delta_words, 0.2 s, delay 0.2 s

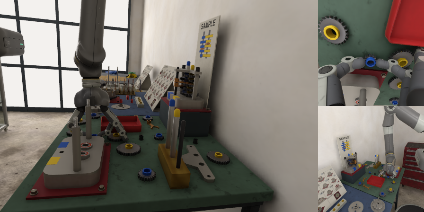R -204 288 615, 8 99 -10, 94 -5 33, 24, tips 0 -25 158, 30 106 171, 0 22 160, -30 102 173. Base. Camera 300, 2 25 97, 100 -8 0

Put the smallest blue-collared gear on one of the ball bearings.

R left 1 up 6 tipleft 1 close 14t500510495i500494503m500486493r500498501
